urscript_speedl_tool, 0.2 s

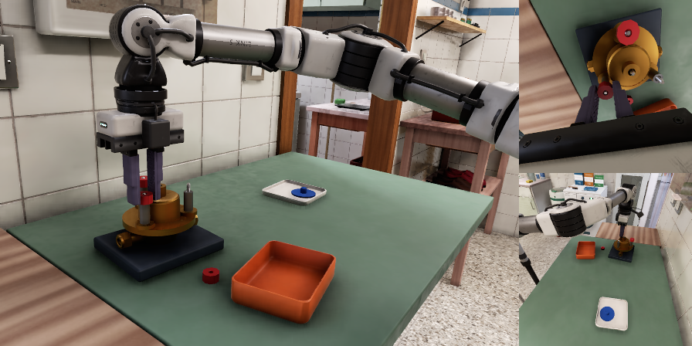R -158 209 563, 0 100 0, 68 0 74, 23. Base. Camera 1183, 2 29 96, 100 -5 0

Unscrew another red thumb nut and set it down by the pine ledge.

speedl(in_tool([0.004, 0.002, -0.001, 0.00, -0.04, -2.05]), a=5)
rq_move(255)
set_base([0.000, 0.000, 0.00])
